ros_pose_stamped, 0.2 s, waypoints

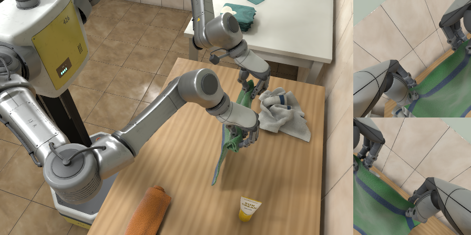R 747 -116 292, 8 0 -100, 99 9 8, 6, tips 16 34 135, 26 56 136, 1 57 137, -12 52 132. L 750 66 293, 9 -1 -100, -99 12 -9, 5, tips 16 -34 134, 26 -55 136, 7 -56 138, -11 -53 132. Base. Camera 742 -630 990, -22 59 -78, 95 31 -3
right_pose: {position: {x: 0.7469, y: -0.1156, z: 0.2924}, orientation: {x: 0.674, y: 0.737, z: 0.029, w: 0.031}}
right_gripper: {position: 0.0063}
right_thumb: {thumb_x: 0.0158, thumb_y: 0.0344, thumb_z: 0.1351}
right_index: {index_x: 0.0259, index_y: 0.0564, index_z: 0.1364}
right_middle: {middle_x: 0.0009, middle_y: 0.0574, middle_z: 0.1369}
right_ring: {ring_x: -0.0119, ring_y: 0.0521, ring_z: 0.1316}
left_pose: {position: {x: 0.7496, y: 0.0656, z: 0.2926}, orientation: {x: -0.661, y: 0.749, z: -0.033, w: 0.028}}
left_gripper: {position: 0.0047}
left_thumb: {thumb_x: 0.0158, thumb_y: -0.0342, thumb_z: 0.1343}
left_index: {index_x: 0.0260, index_y: -0.0545, index_z: 0.1359}
left_middle: {middle_x: 0.0072, middle_y: -0.0556, middle_z: 0.1375}
left_ring: {ring_x: -0.0113, ring_y: -0.0530, ring_z: 0.1324}
base: {forward: 0.0000, left: 0.0000, turn_left: 0.000}

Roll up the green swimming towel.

right_pose: {position: {x: 0.7660, y: -0.1154, z: 0.2922}, orientation: {x: 0.674, y: 0.737, z: 0.035, w: 0.034}}
right_gripper: {position: 0.0000}
right_thumb: {thumb_x: 0.0228, thumb_y: 0.0814, thumb_z: 0.1110}
right_index: {index_x: 0.0180, index_y: 0.0286, index_z: 0.1224}
right_middle: {middle_x: 0.0052, middle_y: 0.0419, middle_z: 0.1280}
right_ring: {ring_x: -0.0114, ring_y: 0.0519, ring_z: 0.1309}
left_pose: {position: {x: 0.7675, y: 0.0664, z: 0.2925}, orientation: {x: -0.662, y: 0.748, z: -0.037, w: 0.032}}
left_gripper: {position: 0.0002}
left_thumb: {thumb_x: 0.0216, thumb_y: -0.0788, thumb_z: 0.1123}
left_index: {index_x: 0.0180, index_y: -0.0288, index_z: 0.1223}
left_middle: {middle_x: 0.0053, middle_y: -0.0387, middle_z: 0.1277}
left_ring: {ring_x: -0.0112, ring_y: -0.0512, ring_z: 0.1316}
